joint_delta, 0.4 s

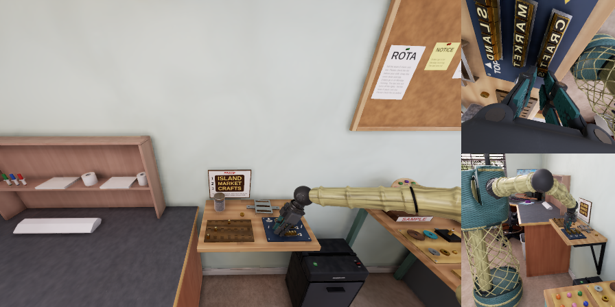R joints 130 74 28 115 -71 -50 -50, 610 -410 52, 8 36 -93, -97 25 1, 17. Torso joints 716. Base. Camera 139 -25 728, 88 -24 -41, -26 -96 0

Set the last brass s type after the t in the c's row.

R506499501502502495504492 B500500500
